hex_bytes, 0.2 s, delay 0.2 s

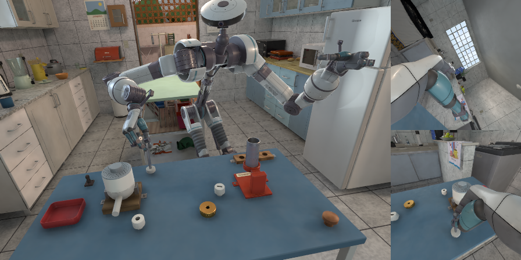R -236 444 784, 45 86 -25, -49 1 -87, 0, tips 21 45 153, 24 71 155, 9 54 86. L 531 126 816, -86 -17 -49, -50 8 86, 119, tips 21 14 152, 30 -130 154, 6 -130 154. Camera 1388, -2 44 90, 100 5 0

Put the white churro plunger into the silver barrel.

9CA8626A882B7F27B8FFF8008008008008008008007FF7F0800800800800800800000800800800800800800800800800
